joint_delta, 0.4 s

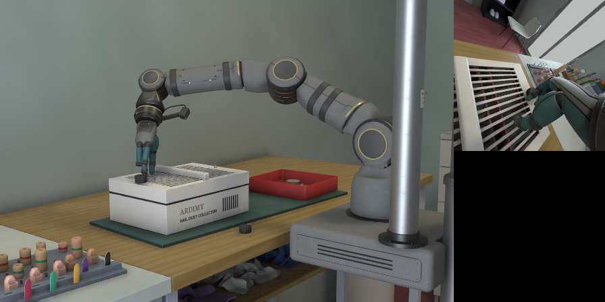R joints -1 56 44 52 2 81 -90, 494 276 124, 0 0 -100, -48 87 0, 25, tips 12 12 104, 13 63 105, 5 36 62. Torso joints 457. Base. Camera -518 1225 385, 63 -76 -15, -77 -63 -1

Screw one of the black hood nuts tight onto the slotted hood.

R509478506547506475504506t500500500i500511500m500500499 B500500500
